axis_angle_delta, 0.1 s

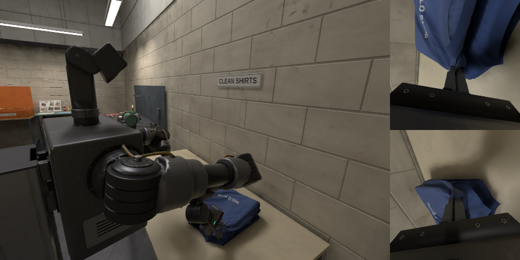R 517 -135 92, 73 -5 -68, -68 4 -73, 3. L 532 90 91, 73 -4 -68, -68 4 -73, 4. Base. Camera -48 -565 722, 65 72 -24, 75 -66 2

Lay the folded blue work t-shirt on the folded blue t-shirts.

right position: -0.5 0.0 -0.7; rotation: -0.17 -0.98 -0.11 0.1; gripper: 0.3
left position: -0.5 0.0 -0.7; gripper: 0.2
base: 0.0 0.0 0.0
